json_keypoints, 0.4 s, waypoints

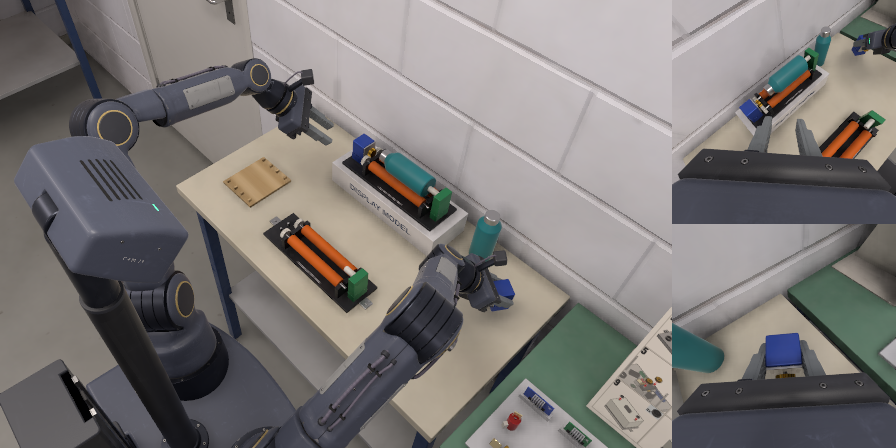R 678 -161 77, 66 -33 -68, -47 -88 -3, 42. L 560 313 276, 58 -37 -72, -66 -73 -16, 34. Base. Camera -47 -468 1176, 40 49 -78, 78 -63 1
{"right": {"points": [599.2, -121.4, 158.2, 692.8, -133.7, 78.0, 663.7, -188.1, 76.1]}, "left": {"points": [489.9, 357.8, 362.4, 542.1, 293.4, 271.5, 577.9, 332.9, 280.2]}, "base": [0.0, 0.0, 0.000]}

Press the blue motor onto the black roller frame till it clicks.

{"right": {"points": [545.5, -68.9, 192.0, 639.1, -40.6, 118.1, 635.1, -89.5, 110.9]}, "left": {"points": [489.6, 358.0, 362.2, 541.8, 293.7, 271.4, 577.6, 333.2, 280.0]}, "base": [0.0, -0.2, 0.000]}
